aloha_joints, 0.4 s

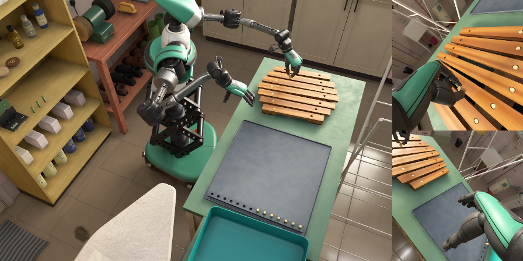R joints 106 110 -67 130 -85 82 -158, 346 -398 271, 0 0 -100, 100 0 0, 96, tips 15 -12 123, 21 106 124, 4 106 125, -12 107 122, -28 104 102. L joints 84 14 -73 60 75 -58 -3, 647 -22 87, 0 -1 -100, -70 71 -1, 1, tips 15 -35 124, 16 -58 126, 6 -44 71, -10 -41 62, -21 -40 56. Torso joints 263. Base. Camera 285 -1537 1449, -8 63 -77, 100 5 -6
[1.459, 0.251, -1.274, 1.044, 1.304, -1.018, -0.054, 0.01, 0.015, -0.035, 0.124, 0.016, -0.058, 0.126, 0.006, -0.044, 0.071, -0.010, -0.041, 0.062, -0.021, -0.040, 0.056, 1.851, 1.916, -1.172, 2.267, -1.483, 1.436, -2.764, 1.00, 0.015, -0.012, 0.123, 0.021, 0.106, 0.124, 0.004, 0.106, 0.125, -0.012, 0.107, 0.122, -0.028, 0.104, 0.102, 0.263, 0.000, 0.000, 0.000]

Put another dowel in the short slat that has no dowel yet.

[1.440, 0.377, -1.258, 1.180, 1.277, -1.033, 0.034, 0.00, 0.015, -0.039, 0.124, 0.016, -0.055, 0.125, 0.006, -0.044, 0.071, -0.010, -0.040, 0.063, -0.021, -0.040, 0.056, 1.851, 1.916, -1.172, 2.268, -1.482, 1.437, -2.763, 1.00, 0.015, -0.012, 0.123, 0.021, 0.106, 0.124, 0.004, 0.106, 0.125, -0.013, 0.107, 0.122, -0.028, 0.104, 0.102, 0.263, 0.000, 0.000, 0.000]
